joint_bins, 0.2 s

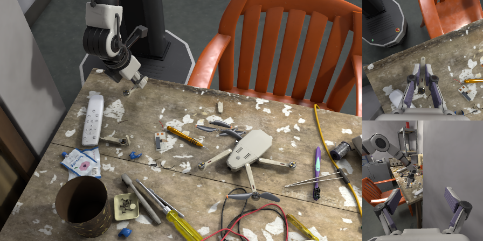R joints 168 54 136 81 -33 19, 475 -206 388, 52 85 -7, 85 -52 5, 96. L joints 115 1 76 -11 -59 -18, 572 288 61, -34 14 -93, 40 91 -1, 11. Torso joints 612. Camera 1229 630 852, -56 -19 -80, -27 96 -4

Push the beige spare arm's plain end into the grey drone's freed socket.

128 128 128 128 128 128 255 133 135 134 100 139 87 0 128
